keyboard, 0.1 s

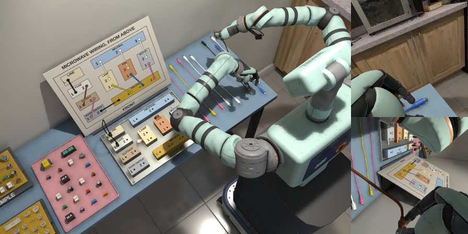R 111 1059 958, -44 65 62, -81 0 -58, 1, tips 13 29 104, 13 49 106, 6 38 54. L 256 1202 789, 26 90 -34, -80 0 -60, 12, tips 13 -22 105, 13 -57 105, 5 -37 63. Base. Camera 1289, -6 88 47, 100 6 0

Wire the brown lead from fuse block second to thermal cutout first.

R> x1 L> a3 f11 w7 q1
